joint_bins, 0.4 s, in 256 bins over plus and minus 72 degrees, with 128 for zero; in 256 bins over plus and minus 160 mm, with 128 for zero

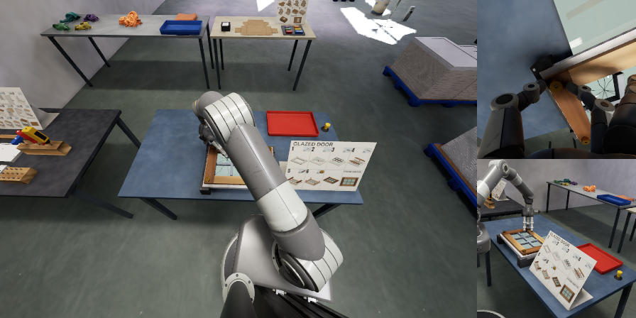R joints -49 53 -12 76 -4 61 126, 556 441 920, 0 0 -100, -31 -95 0, 38, tips 0 -32 176, 30 125 156, 0 30 178, -30 125 156. Torso joints 825. Base. Head 11 57. Camera 9 171 1680, 53 10 -84, 19 -98 0

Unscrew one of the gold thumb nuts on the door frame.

128 128 128 128 128 128 128 9 128 136 126 128 125 131 128 117 125 128 125 131 128 128 128 128 128 128
